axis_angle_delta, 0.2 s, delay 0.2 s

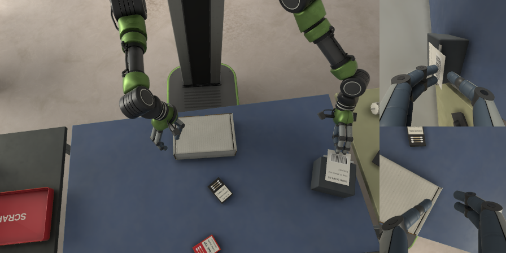R 567 -111 154, 34 0 -94, 56 -80 20, 40, tips 0 -29 145, 12 28 146, -12 28 146. L 603 484 79, 91 -14 -40, -39 12 -91, 16, tips 0 17 146, 12 -17 146, -12 -16 146. Base. Camera 868 18 1016, -37 -6 -92, 2 100 -8

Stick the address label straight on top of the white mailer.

right position: 0.0 0.0 0.0; rotation: 0.98 0.19 0.04 0.1; gripper: 4.0; thumb: 0.0 0.0 0.0; index: 0.0 0.0 0.0; middle: 0.0 0.0 0.0
left position: 1.0 -0.3 0.1; rotation: -0.21 0.82 -0.54 0.1; gripper: 0.3; thumb: 0.0 -0.8 0.0; index: 0.0 0.6 0.1; middle: 0.0 0.8 0.0
base: 0.0 0.0 0.0
